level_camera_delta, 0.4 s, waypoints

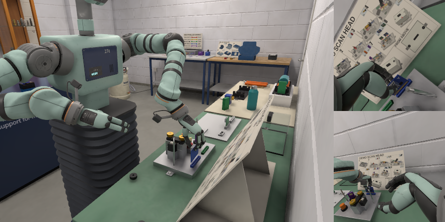R -142 258 564, 54 57 62, 75 0 -66, 35, tips 13 15 104, 20 63 105, 6 63 105. L 85 379 641, 6 99 10, -85 0 52, 8, tips 13 -29 104, 18 -49 105, 4 -49 106. Base. Camera 469, -1 36 93, 100 2 0

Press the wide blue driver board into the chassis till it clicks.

R500500500500500500501t500500500i500501500m500500500 L501501501500500500492t501490497i500507498m500503499 B500500500
